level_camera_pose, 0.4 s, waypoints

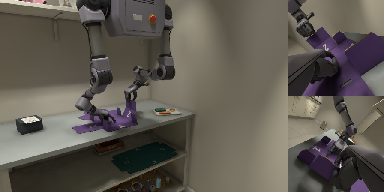R -104 341 1365, -10 99 -7, -80 -12 -58, 0, tips 16 33 109, 21 47 108, 5 45 63, -12 42 56, -28 40 51. L -256 466 1229, 18 98 12, -79 22 -57, 0, tips 33 -78 95, 26 -110 121, 5 -40 64, -11 -37 59, -27 -36 55. Base. Camera 461, 0 21 98, 100 0 0
R474585591490599493420488442000t500500500i500500500m500500500r500500500l500500500 L436616557518598512421522443000t500500500i500500500m500500500r500500500l500500500 B500500500

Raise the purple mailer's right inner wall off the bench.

R474585592490599493420488441000t501508496i500494496r500501500l500501500 L436619557514599510420517442000t501500500i498520504r500500501
